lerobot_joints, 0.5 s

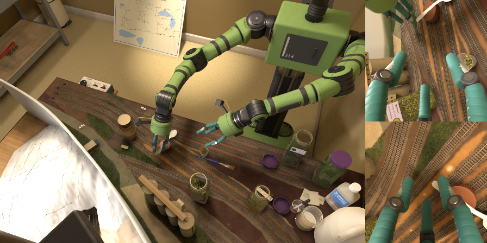R joints 66 45 -46 58 56 -75 -140, 667 -436 65, 46 -6 -89, -55 -80 -23, 36. L joints 106 -12 -120 56 -48 23 -51, 590 -252 148, 34 -69 -64, -88 2 -48, 57. Torso joints 796. Camera 1095 -77 1069, -49 -26 -83, -39 92 -6
{"right_j1.pos": 65.9, "right_j2.pos": 45.0, "right_j3.pos": -45.8, "right_j4.pos": 57.6, "right_j5.pos": 56.3, "right_j6.pos": -74.9, "right_j7.pos": -139.6, "right_grip.pos": 35, "left_j1.pos": 105.5, "left_j2.pos": -12.3, "left_j3.pos": -120.0, "left_j4.pos": 55.8, "left_j5.pos": -47.5, "left_j6.pos": 23.3, "left_j7.pos": -51.0, "left_grip.pos": 56, "t1.pos": 795.7}

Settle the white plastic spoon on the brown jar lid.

{"right_j1.pos": 66.5, "right_j2.pos": 43.9, "right_j3.pos": -46.2, "right_j4.pos": 55.3, "right_j5.pos": 56.1, "right_j6.pos": -75.3, "right_j7.pos": -140.3, "right_grip.pos": 32, "left_j1.pos": 105.4, "left_j2.pos": -12.3, "left_j3.pos": -119.9, "left_j4.pos": 55.7, "left_j5.pos": -47.5, "left_j6.pos": 23.4, "left_j7.pos": -51.2, "left_grip.pos": 56, "t1.pos": 795.7}
